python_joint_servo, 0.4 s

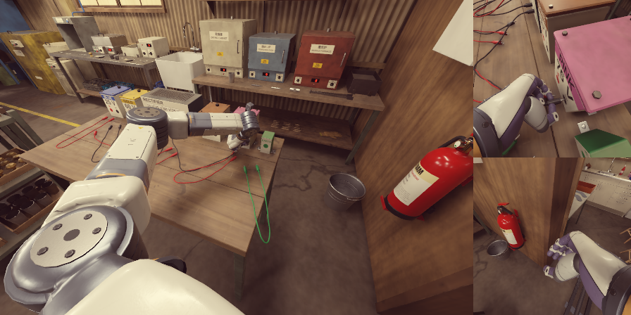R joints 113 66 -89 126 -115 95 -58, 525 -289 303, 42 28 -86, 55 -84 0, 22, tips 15 29 124, 21 65 126, 4 65 125, -12 66 122, -28 68 109. L joints 83 54 -96 81 -125 80 -23, 653 446 37, 54 -8 -84, 32 -90 29, 1, tips 16 -35 106, 19 -56 108, 6 -45 63, -10 -43 56, -22 -42 51. Torso joints 664. Base. Head 39 41. Camera 115 52 543, 59 47 -66, 62 -78 0
right.servo_j([1.980, 1.157, -1.548, 2.193, -2.007, 1.655, -1.020])
right.gripper.move(0.022)
right.move_thumb(0.015, 0.029, 0.124)
right.move_index(0.021, 0.065, 0.126)
right.move_middle(0.004, 0.065, 0.125)
right.move_ring(-0.012, 0.066, 0.122)
right.move_little(-0.028, 0.068, 0.109)
left.servo_j([1.440, 0.941, -1.675, 1.414, -2.188, 1.397, -0.399])
left.gripper.move(0.001)
left.move_thumb(0.016, -0.035, 0.106)
left.move_index(0.019, -0.056, 0.108)
left.move_middle(0.006, -0.045, 0.063)
left.move_ring(-0.010, -0.043, 0.056)
left.move_little(-0.022, -0.042, 0.051)
torso.move(0.664)
base.move(0.000, 0.000, 0.000)
head.move(0.674, 0.719)

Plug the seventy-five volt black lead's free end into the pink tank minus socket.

right.servo_j([1.979, 1.156, -1.549, 2.191, -2.008, 1.654, -1.021])
right.gripper.move(0.021)
right.move_thumb(0.015, 0.028, 0.124)
right.move_little(-0.027, 0.068, 0.109)
left.servo_j([1.438, 0.924, -1.671, 1.384, -2.192, 1.382, -0.403])
left.gripper.move(0.000)
left.move_thumb(0.021, -0.060, 0.089)
left.move_index(0.025, -0.032, 0.089)
left.move_ring(-0.010, -0.043, 0.055)
left.move_little(-0.021, -0.042, 0.051)
